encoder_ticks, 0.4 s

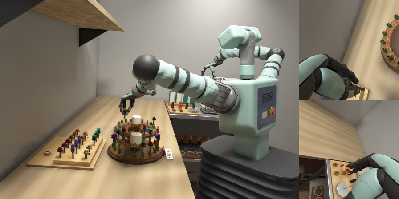R joints 16 130 5 110 131 -63 46, 456 -363 310, 0 0 -100, 100 0 0, 81, tips 13 -10 103, 18 89 104, 3 90 105. L joints 107 91 -100 127 80 -83 102, 488 328 151, 3 19 -98, -97 -22 -7, 1, tips 13 -31 104, 20 -45 105, 6 -46 105. Torso joints 224. Base. Camera -383 1085 454, 67 -71 -20, -72 -69 7
2225,3526,2106,3301,3540,1335,2574,81,13,-10,103,18,89,104,3,90,105,3266,3083,905,3499,2960,1104,3213,1,13,-31,104,20,-45,105,6,-46,105,224,0,0,2048

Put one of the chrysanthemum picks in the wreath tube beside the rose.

2230,3525,2104,3302,3541,1332,2575,81,13,-10,103,18,89,104,3,90,105,3317,2846,908,3436,3074,948,3456,0,13,-32,104,20,-45,104,6,-45,104,223,0,0,2048
